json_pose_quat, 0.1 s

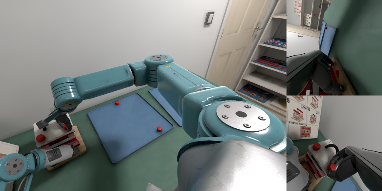R 557 -226 143, -1 0 -100, 99 -13 -1, 21, tips 15 30 124, 24 66 126, 6 65 126. L 540 -167 23, 46 -22 -86, 40 92 -2, 46, tips 10 -5 123, 13 -89 125, 6 -43 73. Base. Head -59 37. Camera 118 -74 559, 41 -68 -60, -86 -52 0
{"right": {"position": [0.557, -0.226, 0.143], "rotation": [0.001, -0.752, -0.660, 0.003], "gripper": 0.021, "thumb": [0.015, 0.030, 0.124], "index": [0.024, 0.066, 0.126], "middle": [0.006, 0.065, 0.126]}, "left": {"position": [0.540, -0.167, 0.023], "rotation": [0.258, 0.195, 0.944, -0.062], "gripper": 0.046, "thumb": [0.010, -0.005, 0.123], "index": [0.013, -0.089, 0.125], "middle": [0.006, -0.043, 0.073]}, "base": [0.000, 0.000, 0.000], "head": [-1.028, 0.649]}

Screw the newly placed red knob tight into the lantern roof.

{"right": {"position": [0.558, -0.226, 0.142], "rotation": [0.000, -0.577, -0.817, 0.003], "gripper": 0.024, "thumb": [0.015, 0.028, 0.124], "index": [0.024, 0.069, 0.126], "middle": [0.006, 0.066, 0.126]}, "left": {"position": [0.539, -0.164, 0.013], "rotation": [0.252, 0.196, 0.946, -0.056], "gripper": 0.045, "thumb": [0.016, -0.005, 0.124], "index": [0.015, -0.087, 0.126], "middle": [0.006, -0.043, 0.072]}, "head": [-1.025, 0.649]}
